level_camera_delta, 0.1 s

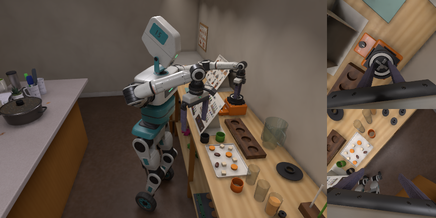R 137 571 814, 0 100 0, -78 0 -63, 128. L 585 780 1487, 0 100 0, 64 0 76, 47. Base. Camera 932, -1 51 86, 100 2 0

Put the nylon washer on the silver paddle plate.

L500500500500500500490 B500500500
